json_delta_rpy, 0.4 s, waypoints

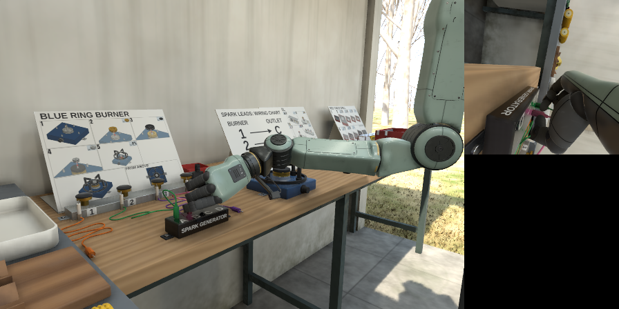R 634 130 914, 88 -1 -48, 6 100 7, 5, tips 23 38 129, 24 70 131, 8 54 76, -14 52 67. Camera 381 761 1152, 22 -96 -17, -97 -22 0

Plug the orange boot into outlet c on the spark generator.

{"arm": {"position": {"x": -6.0, "y": 9.1, "z": 40.3}, "rotation": {"roll": 2.4, "pitch": 12.0, "yaw": -2.5}, "grip": 0.24, "thumb": {"thumb_x": -1.5, "thumb_y": -16.2, "thumb_z": 1.9}, "index": {"index_x": -2.4, "index_y": 17.9, "index_z": -0.9}, "middle": {"middle_x": 0.0, "middle_y": -2.2, "middle_z": 12.2}, "ring": {"ring_x": 0.1, "ring_y": -2.1, "ring_z": 10.6}}}
